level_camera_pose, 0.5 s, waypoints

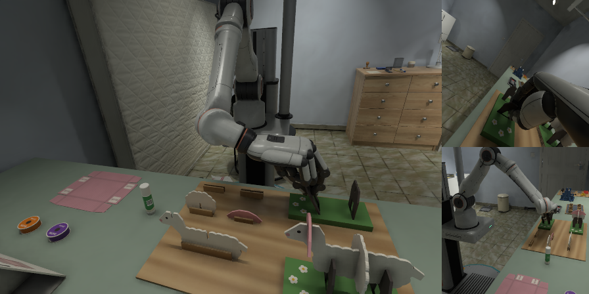R 203 361 478, 44 89 -12, 85 -45 -27, 0, tips 22 55 176, 33 75 178, 10 75 177, -14 60 79, -31 60 72. Base. Camera 442, -3 43 90, 100 7 0
R551590370544589488585455473000t500500500i500500500m500500500r500500500l500500500 B500500500

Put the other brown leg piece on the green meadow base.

R553590369527596493592472471000t502524491i497487495m498488494l501500500
